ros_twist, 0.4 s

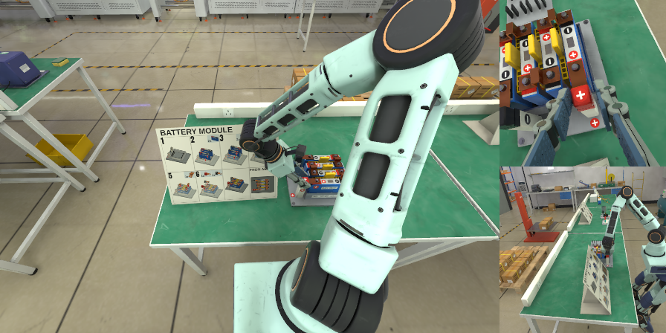R 375 -75 929, 0 -65 -76, -100 2 -2, 33. Base. Camera -5 132 1490, 62 -3 -78, -4 -100 0

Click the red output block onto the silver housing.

twist: {linear: {x: 0.002, y: 0.000, z: 0.012}, angular: {x: 0.00, y: 0.00, z: 0.00}}
gripper: {position: 0.033}
cmd_vel: {linear: {x: 0.000, y: 0.000}, angular: {z: 0.000}}
